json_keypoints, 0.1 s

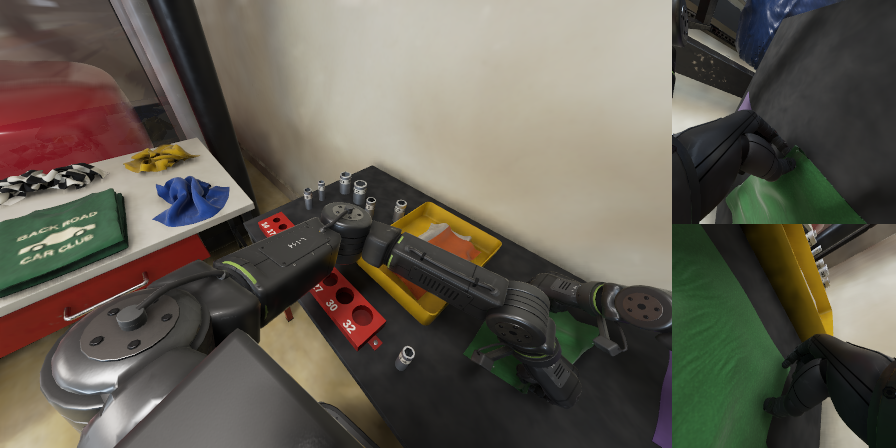R 617 -182 13, 33 -9 -94, 26 97 0, 30, tips 12 10 105, 12 69 105, 5 37 62, -8 34 55, -18 33 50. L 402 -181 27, 25 -7 -97, 26 97 0, 0, tips 12 -31 104, 14 -44 104, 6 -38 53, -9 -36 47, -18 -35 42. Base. Head 36 44. Camera 121 47 520, 58 43 -69, 59 -81 0
{"right": {"points": [576.6, -171.3, 125.3, 610.1, -205.9, 12.6, 623.1, -157.7, 12.7], "thumb": [12.1, 10.3, 104.6], "index": [12.4, 69.1, 105.4], "middle": [5.4, 36.5, 62.1], "ring": [-8.5, 33.6, 55.4], "little": [-18.3, 33.1, 49.8]}, "left": {"points": [371.9, -173.0, 142.5, 404.7, -171.6, 26.7, 399.5, -190.9, 26.7], "thumb": [11.5, -31.5, 103.6], "index": [14.1, -44.4, 104.2], "middle": [5.9, -38.0, 52.9], "ring": [-8.9, -36.0, 46.8], "little": [-18.3, -35.1, 42.5]}, "base": [0.0, 0.0, 0.000], "head": [0.631, 0.762]}

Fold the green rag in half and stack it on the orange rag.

{"right": {"points": [577.5, -172.0, 122.1, 610.9, -206.8, 9.4, 624.1, -158.2, 9.5], "thumb": [12.1, 10.2, 104.6], "index": [12.4, 69.3, 105.4], "middle": [5.4, 36.5, 61.6], "little": [-17.9, 33.3, 49.7]}, "left": {"points": [371.8, -173.1, 142.5, 404.7, -171.5, 26.7, 399.4, -191.1, 26.7], "thumb": [13.7, -43.1, 99.5], "index": [16.0, -32.9, 99.3], "middle": [5.8, -37.5, 53.3], "ring": [-9.1, -36.3, 46.6], "little": [-17.9, -35.0, 42.4]}}
